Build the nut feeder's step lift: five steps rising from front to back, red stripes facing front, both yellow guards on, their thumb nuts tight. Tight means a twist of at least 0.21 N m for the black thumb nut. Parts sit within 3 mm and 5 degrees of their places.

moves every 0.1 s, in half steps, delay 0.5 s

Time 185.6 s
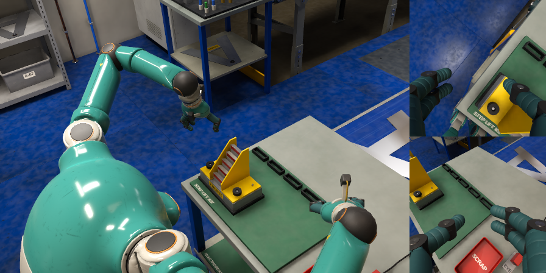C540 R557700413507564576600500491034t500474645i512525646m488526646e508663307 L477718520514593533592500460069t500544646i512457647m488457647e408664545

L487468544509560480500
L488466545506554480500
L491470542504540483500
L494476534503528488500
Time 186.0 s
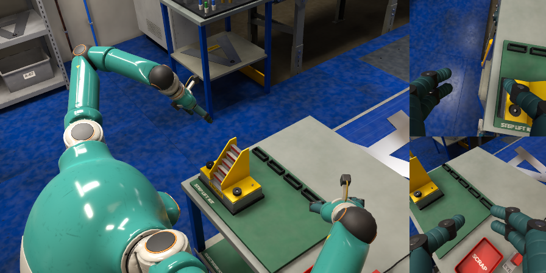C540 R556700413507564576600500491034t500474645i512525646m488526646e508663307 L475711529542585533562500421070t500544646i512457647m488457647e385663544

L498486518
L501494506501504498500
hold
hold
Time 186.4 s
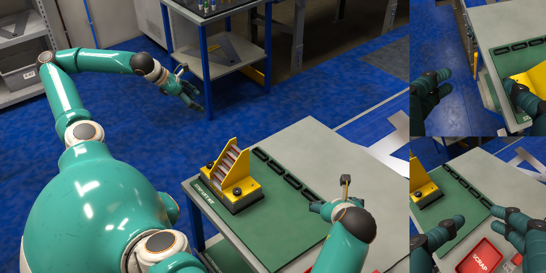C540 R556700412507564576600500491034t500474645i512525646m488526646e508663307 L473704537565575514522499402070t500544646i512457647m488457647e360662535

hold
hold
hold
L498502499
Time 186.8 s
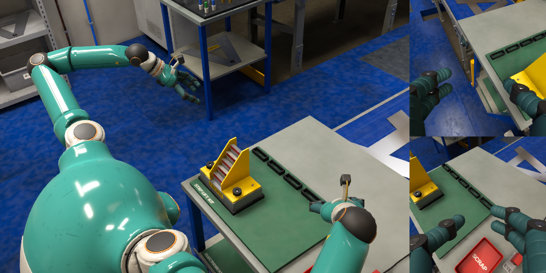C540 R556700413507564576600500491034t500474645i512525646m488526646e508663307 L472700542570571506509500400070t500544646i512457647m488457647e356662533

hold
hold
hold
hold
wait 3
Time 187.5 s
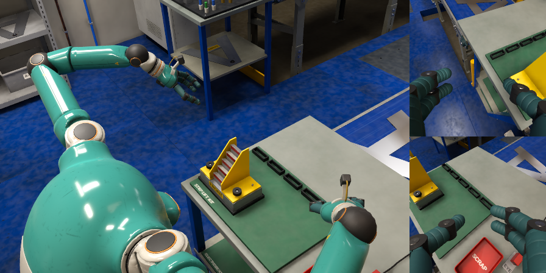C540 R556700413507564576600500491034t500474645i512525646m488526646e508663307 L472701542570571506509500400070t500544646i512457647m488457647e356662533

hold
hold
hold
hold
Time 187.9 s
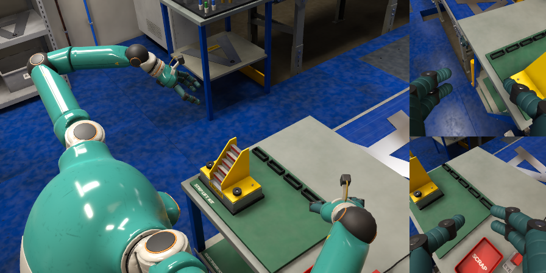C540 R556700413507564576600500491034t500474645i512525646m488526646e508663307 L472701542570571506509500400070t500544646i512457647m488457647e356662533

hold
hold
hold
hold
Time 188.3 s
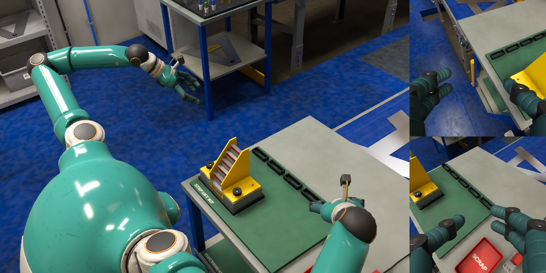C540 R556700413507564576600500491034t500474645i512525646m488526646e508663307 L472701542570571506509500400070t500544646i512457647m488457647e356662533

done
